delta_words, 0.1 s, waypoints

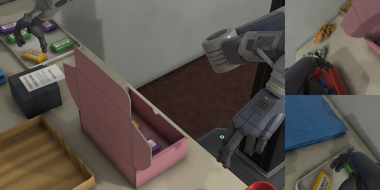R -355 790 1119, 0 100 0, -89 0 45, 75, tips 15 2 125, 24 91 125, 7 91 125, -10 40 66, -21 40 59. L 208 663 580, 0 100 0, 79 0 61, 96, tips 15 12 123, 23 -106 124, 6 -106 125, -10 -40 66, -22 -39 60. Base. Camera 846, 0 67 74, 100 0 0

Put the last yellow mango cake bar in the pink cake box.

R down 25 near 1 tipaway 0 close 1t500500500i500500500m500500500r500500500l500500499 L right 0 tipaway 0t500500500i499500500m500500500r500500500l500500500 B500501500
